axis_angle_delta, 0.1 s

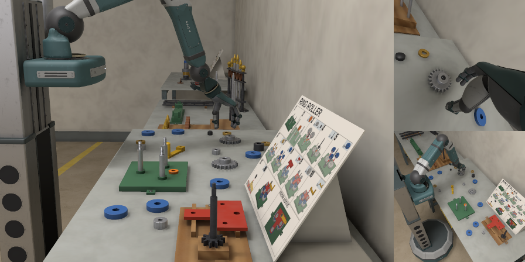R 580 233 82, 0 0 -100, 92 39 0, 56, tips 15 11 124, 24 82 126, 6 82 126. Base. Camera 497 -1360 437, -2 97 -23, 100 2 1

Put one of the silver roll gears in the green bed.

position: 1.6 3.8 -0.7; rotation: 0.17 -0.09 0.98 2.5; gripper: 5.6; thumb: 0.0 0.0 0.0; index: 0.0 0.0 0.0; middle: 0.0 0.1 0.0
